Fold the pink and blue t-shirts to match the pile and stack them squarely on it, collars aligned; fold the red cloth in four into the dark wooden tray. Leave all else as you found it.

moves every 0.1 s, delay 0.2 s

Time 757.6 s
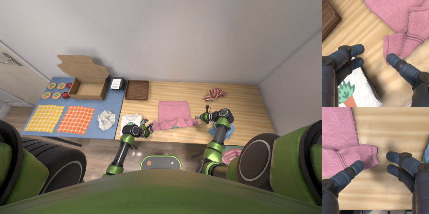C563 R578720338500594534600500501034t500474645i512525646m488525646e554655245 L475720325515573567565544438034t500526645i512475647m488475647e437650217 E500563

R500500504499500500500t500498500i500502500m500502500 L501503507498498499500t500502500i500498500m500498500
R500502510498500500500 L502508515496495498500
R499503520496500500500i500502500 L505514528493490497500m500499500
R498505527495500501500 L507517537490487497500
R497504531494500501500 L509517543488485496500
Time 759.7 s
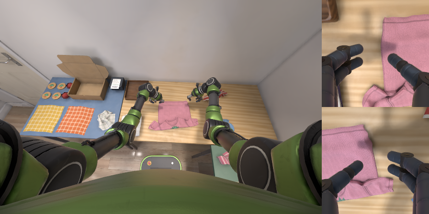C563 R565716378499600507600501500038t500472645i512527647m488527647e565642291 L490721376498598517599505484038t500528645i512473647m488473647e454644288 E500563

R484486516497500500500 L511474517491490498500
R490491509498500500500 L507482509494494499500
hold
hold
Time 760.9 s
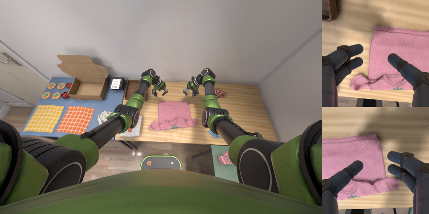C563 R558711386500600500600500500038t500472645i512527647m488527647e563634302 L496710386500600500600500500038t500528645i512473647m488473647e458632304 E500563

R499532499e500524505 L499533499e501524505
R500532499e500524505 L499532499e501524504
R500528499e500525504 L499528499e500525503
R500526498e500525503 L499526499e500526502
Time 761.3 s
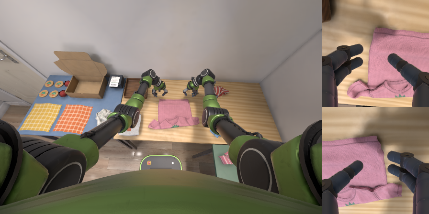C563 R558712386500600500600500500038t500472645i512527647m488527647e563634303 L496711386500600500600500500038t500528645i512473647m488473647e458631304 E500563

R499526498e500525503 L500526499e500526503
R499526498e500525503 L500526498e500526503
R499526499e500525504 L500526499e500526503
R499522499e500527502 L499522499e500528501
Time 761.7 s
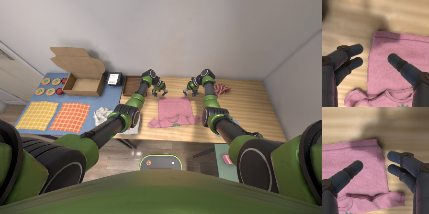C563 R558712386500600500600500500038t500472645i512527647m488527647e563633303 L496712386500600500600500500038t500528645i512473647m488473647e458631304 E500563

R499515499e500522502 L499516499e499523500
hold
hold
hold
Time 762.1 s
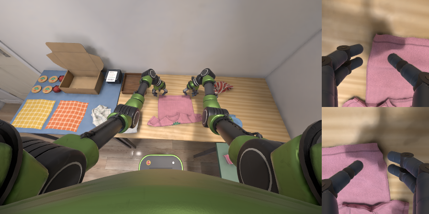C563 R558710386500600500600500501038t500472645i512527647m488527647e563634302 L496710386500600500600500500038t500528645i512473647m488473647e458632303 E500563

hold
hold
hold
R500502499 L500502499
R500505499 L499504499
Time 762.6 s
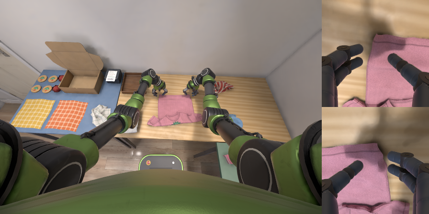C563 R558710386500600500600500500038t500472645i512527647m488527647e563635302 L496710386500600500600500500038t500528645i512473647m488473647e458633304 E500563

R500508499 L499508499
R500511499 L499511500500499499500
R501513499 L499514500
R501514500 L499514501
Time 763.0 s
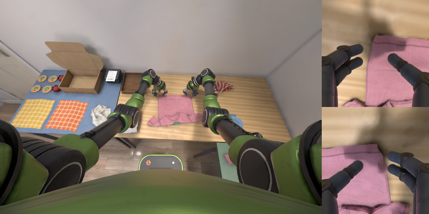C563 R558712386500600500600500500038t500472645i512527647m488527647e563635303 L496711386500600500600500500038t500528645i512473647m488473647e458632304 E500563

R501511500499500500500 L499512500
R500508500 L499509500
R499505499
L499501499
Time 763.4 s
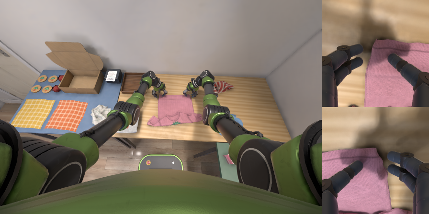C563 R558716387500600500600500500038t500472645i512527647m488527647e564633305 L496716386500600500600500501038t500528645i512473647m488473647e459630307 E500563

hold
hold
L499499498
hold
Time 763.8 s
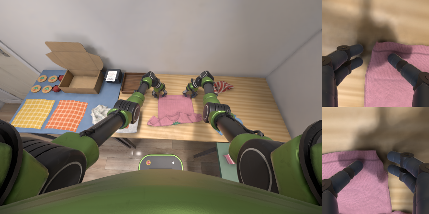C563 R558718387500600499600500500038t500472645i512527647m488527647e564631307 L496717386501600500600499501038t500528645i512473647m488473647e459629308 E500563

hold
hold
L499498498
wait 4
R500500499 L499500498
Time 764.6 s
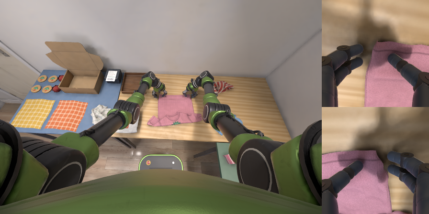C563 R558718387500600499600500500038t500472645i512527647m488527647e564631307 L496717386500600500600500501038t500528645i512473647m488473647e459629307 E500563

L499501498
R500500499 L499502499
R499500498 L499503499
R499500498 L499503499
R499501498 L499503498
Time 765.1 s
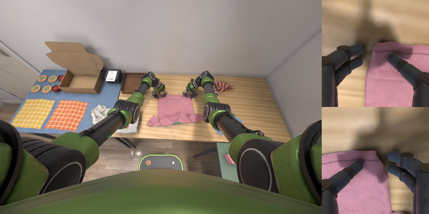C563 R558718387500600499600500500038t500472645i512527647m488527647e564631307 L496718386501600500600499501038t500528645i512473647m488473647e459629308 E500563

L500502498
R499501499 L499502498
R499502499
R500503499
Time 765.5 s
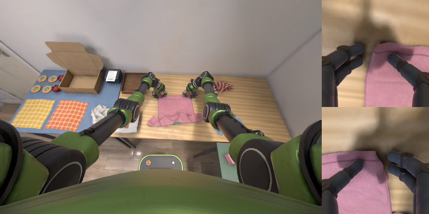C563 R558718387500600499600500500038t500472645i512527647m488527647e564631307 L496719387501600500600499501037t500528645i512473647m488473647e459628309 E500563

L499501498
R500501498t500499501 Lt500501501
hold
hold
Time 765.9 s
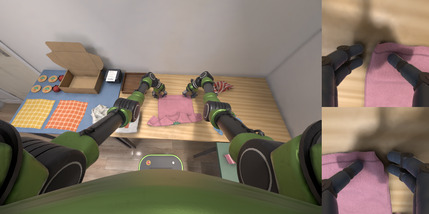C563 R558719387499600499600501501037t500472645i512527647m488527647e564630309 L496719387501600500600499501038t500528645i512473647m488473647e459627310 E500563

hold
Rt500504500i500496500m500496500 Lt500496501i500504500m500504500
Rt500505500i500495500m500495500 Lt500495500i500505500m500505500
Lt500495500i500505500m500505500
Rt500505500i500495500m500495500 Lt500494500i500505500m500505500
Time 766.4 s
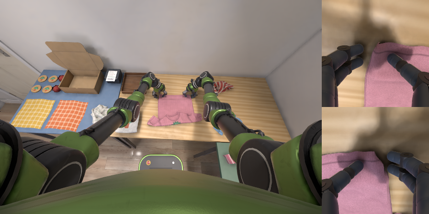C563 R558719387499600500600501500035t500473645i512525647m488525647e564630308 L496719387501600500600499501035t500527646i512475647m488475647e459627310 E500563

Rt500505500i500495500m500495500 Lt500495500i500505500m500505500
Ri500495500m500495500 Lt500495500i500505500m500505500
Rt500504500i500495500m500495500 Lt500495500i500505500m500505500
Rt500504500i500495500m500495500 Lt500495500i500505500m500505500
